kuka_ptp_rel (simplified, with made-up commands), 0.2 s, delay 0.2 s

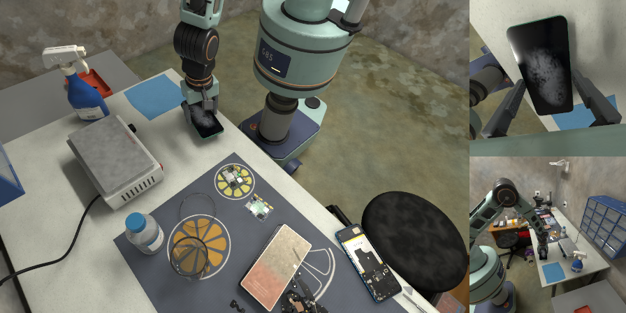R joints 1 46 10 111 -18 24 -56, 527 61 37, 0 0 -100, 98 -19 0, 72. Torso joints 128. Camera 805 465 579, -40 -37 -84, -74 66 7

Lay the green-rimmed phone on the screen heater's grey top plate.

PTP_REL {A1 1.17, A2 1.41, A3 1.69, A4 -8.30, A5 0.40, A6 7.27, A7 -3.37}
GRIP(64.0)
